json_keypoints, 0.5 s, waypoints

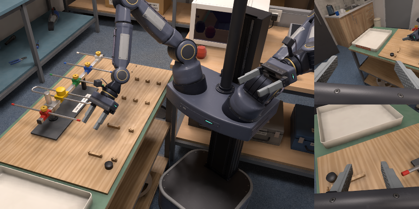R 577 -234 146, 81 7 -58, 9 -100 0, 54. L 295 256 421, 84 -44 -31, -52 -81 -27, 110. Base. Camera 1077 577 972, -58 -53 -62, -68 73 1
{"right": {"points": [479.1, -243.2, 215.4, 573.1, -197.6, 145.8, 580.1, -271.1, 146.2]}, "left": {"points": [193.6, 308.8, 458.5, 261.0, 203.4, 404.2, 328.6, 308.9, 438.7]}, "base": [0.0, 0.0, 0.000]}

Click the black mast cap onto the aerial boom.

{"right": {"points": [511.3, -149.0, 130.4, 584.4, -74.7, 60.4, 615.3, -141.7, 60.5]}, "left": {"points": [194.2, 308.8, 458.3, 261.6, 203.3, 403.9, 329.3, 308.8, 438.5]}}
